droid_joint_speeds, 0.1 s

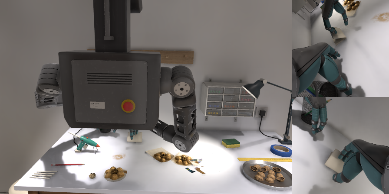R joints 19 14 -51 102 -7 -78 53, 488 -15 806, 3 0 -100, 100 1 3, 49, tips 15 15 124, 21 79 125, 4 79 125, -13 80 121. L joints 56 36 -72 73 91 -64 -64, 560 171 811, 0 14 -99, -1 99 14, 96, tips 15 11 123, 21 -104 125, 4 -104 126, -13 -105 121. Torso joints 375. Base. Camera -762 -145 1395, 97 4 -25, 4 -100 2

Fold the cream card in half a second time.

[0.02, -0.02, 0.00, -0.09, 0.00, 0.06, 0.00, 0.48, 0.000, 0.000, 0.000, 0.000, 0.000, 0.000, 0.000, 0.000, 0.000, 0.000, 0.000, 0.000, 0.00, 0.00, 0.00, 0.00, 0.00, 0.00, 0.00, 0.00, 0.000, 0.000, 0.000, 0.000, 0.000, 0.000, 0.000, 0.000, 0.000, 0.000, 0.000, 0.000, 0.000, 0.000, 0.000, 0.00]
